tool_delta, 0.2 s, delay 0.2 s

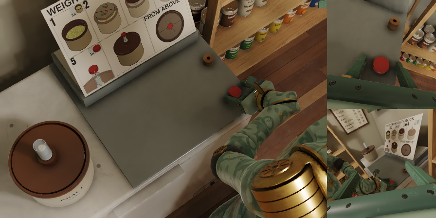R 449 955 693, -97 21 -14, -10 19 98, 110. L 247 1251 632, -50 67 54, 74 0 68, 68. Base. Camera 2133, 1 91 41, 100 -2 0

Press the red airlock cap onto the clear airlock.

R500500500 L500500500500500500460 B500500500
